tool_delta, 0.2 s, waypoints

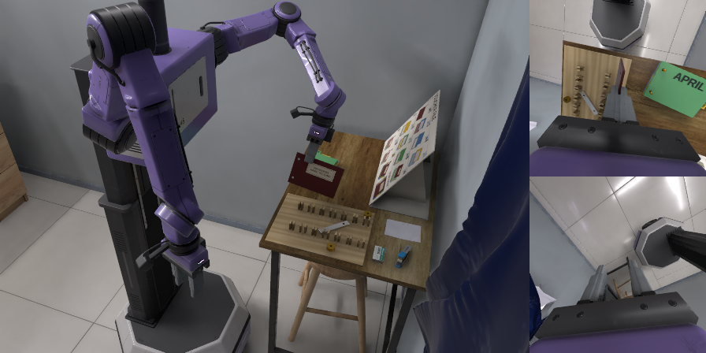R -155 791 644, 0 100 0, -76 0 64, 40. L 156 820 1174, -23 96 -14, 30 21 93, 3. Base. Camera 992, 1 61 80, 100 -1 0

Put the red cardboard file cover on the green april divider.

R499500500500500500500 L523515494542513499497 B500500500
